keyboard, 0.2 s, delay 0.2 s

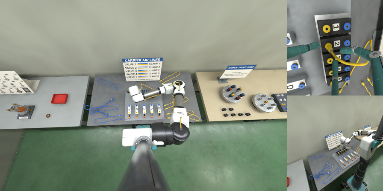R -54 1012 407, 9 96 28, 53 -29 80, 44, tips 0 -47 200, 17 10 199, -17 10 200. Base. Head -2 69. Camera 1137, 0 93 36, 100 0 0

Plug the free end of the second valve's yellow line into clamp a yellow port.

> r33 w1
